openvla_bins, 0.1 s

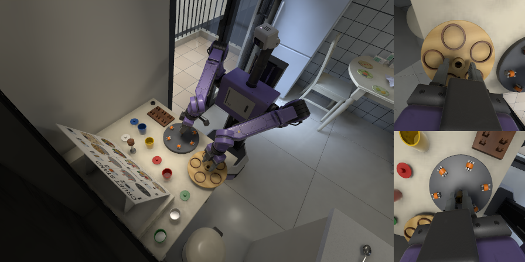R -77 -12 999, -39 53 75, 15 -77 62, 17. L 58 168 912, -28 66 70, -53 -71 45, 48. Base. Camera 885, 14 -60 -79

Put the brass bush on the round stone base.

128 129 129 128 128 128 0 128 128 128 128 128 128 130 128 128 128
